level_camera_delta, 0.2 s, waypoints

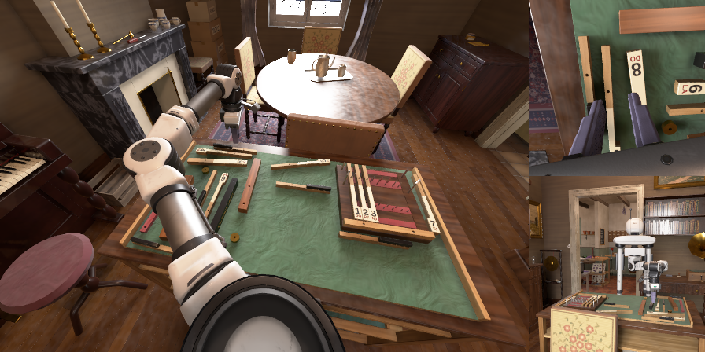R -110 452 619, 0 100 -1, 0 -1 -100, 27. Base. Head -1 47. Camera 580, 0 74 68, 100 0 0

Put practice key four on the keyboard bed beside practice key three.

R455521519501516500500 B500500500 E501499
